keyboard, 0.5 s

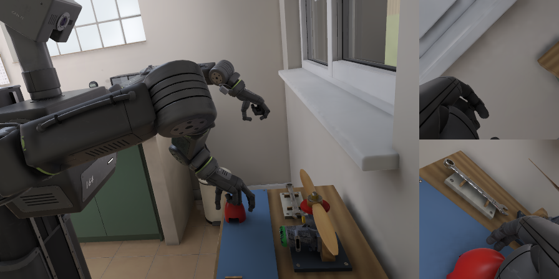R 3 411 657, 0 100 0, 97 0 -23, 74, tips 13 -4 104, 20 83 105, 5 83 105, -8 33 55, -18 33 50. L 121 272 948, 0 100 0, -99 0 13, 15, tips 14 -20 90, 14 -58 91, 5 -37 62, -8 -34 55, -18 -33 50. Base. Camera 448, -5 31 95, 99 15 0

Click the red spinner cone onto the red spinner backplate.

R> f5 x2 thumb 0 2 0 index 0 -4 -1 middle 0 -2 0
